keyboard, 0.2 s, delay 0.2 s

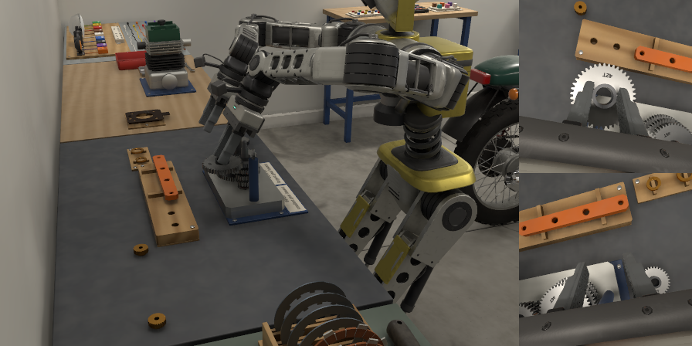R -142 503 1386, -48 87 -15, -28 1 96, 46. L -88 488 1146, -48 87 -14, -28 0 96, 31. Base. Camera 648, -1 42 91, 100 1 0

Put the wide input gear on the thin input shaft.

R> d11 f27 w28 L> d3 r12 w44 x31
